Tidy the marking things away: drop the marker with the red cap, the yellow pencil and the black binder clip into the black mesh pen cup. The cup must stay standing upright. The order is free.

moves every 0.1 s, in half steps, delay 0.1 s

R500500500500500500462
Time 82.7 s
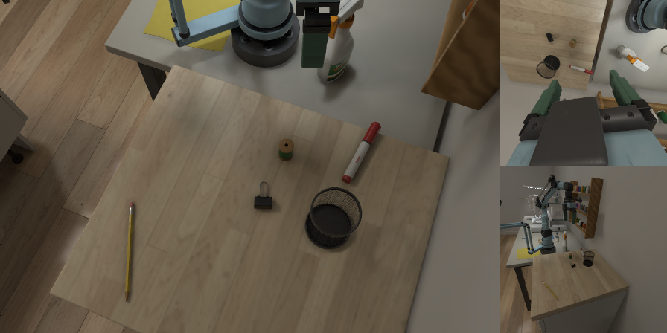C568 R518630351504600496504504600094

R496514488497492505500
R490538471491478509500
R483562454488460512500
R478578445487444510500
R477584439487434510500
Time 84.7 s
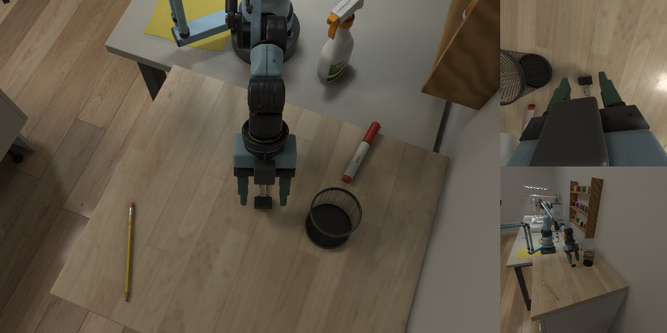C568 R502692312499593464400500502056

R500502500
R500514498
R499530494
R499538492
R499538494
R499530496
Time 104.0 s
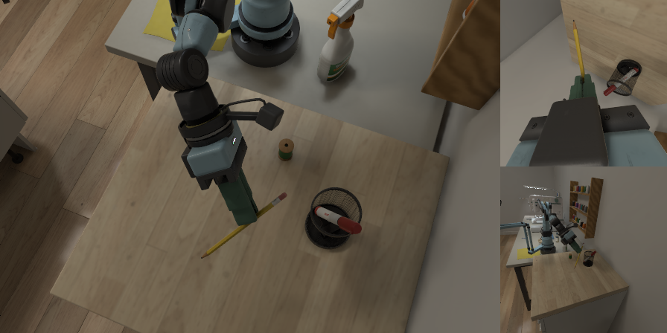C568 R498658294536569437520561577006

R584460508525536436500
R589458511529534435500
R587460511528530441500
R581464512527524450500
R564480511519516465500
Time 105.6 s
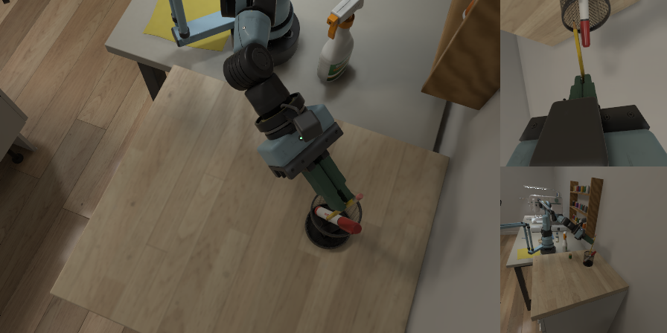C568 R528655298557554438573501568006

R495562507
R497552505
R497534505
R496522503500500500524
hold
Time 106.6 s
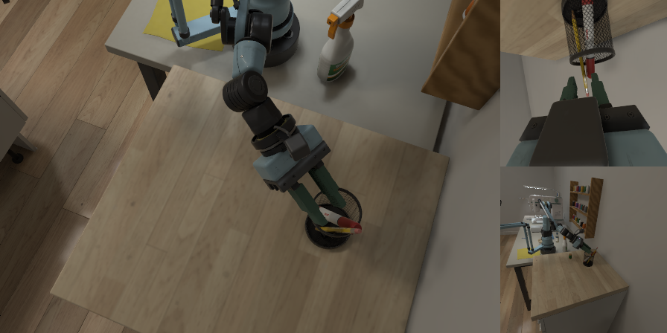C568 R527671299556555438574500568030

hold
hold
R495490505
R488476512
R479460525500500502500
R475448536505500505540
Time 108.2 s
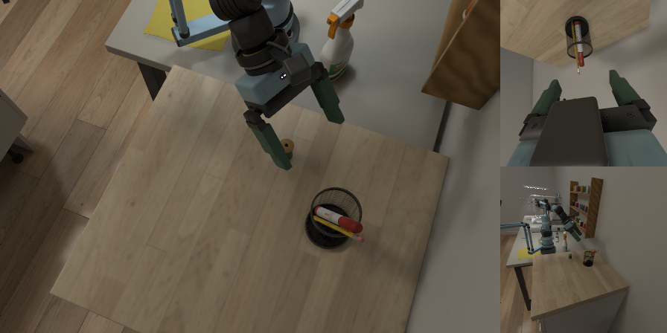C568 R518650319545574451574500568094

hold
hold
hold
hold
hold
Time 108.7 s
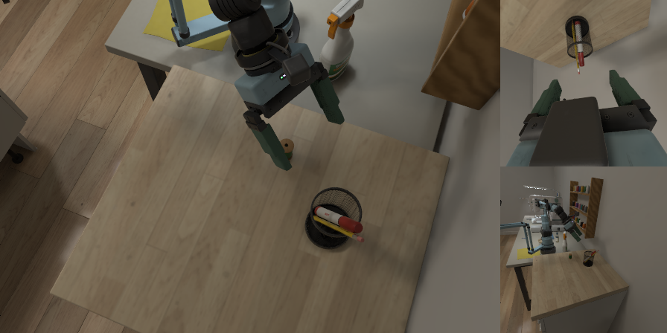C568 R518650319545574451574500568094

hold
hold
hold
hold
hold
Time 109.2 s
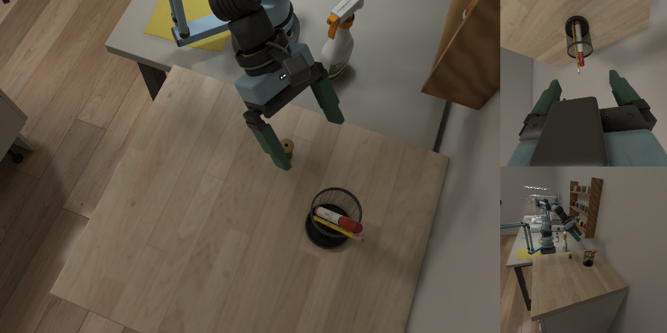C568 R518650319545574451574500568094

done
